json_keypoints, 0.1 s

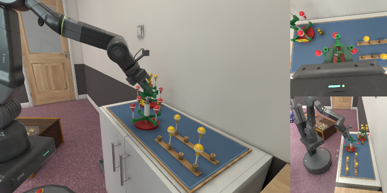R 624 193 190, 48 39 -79, 62 -78 0, 27. Base. Camera 679 -455 378, -10 94 -32, 99 11 2
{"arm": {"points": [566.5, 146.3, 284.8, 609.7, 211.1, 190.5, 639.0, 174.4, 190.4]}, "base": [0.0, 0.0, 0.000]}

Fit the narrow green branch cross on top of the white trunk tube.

{"arm": {"points": [560.4, 151.7, 280.7, 606.1, 213.6, 186.5, 630.8, 182.7, 186.4]}, "base": [-0.1, -0.1, 0.000]}
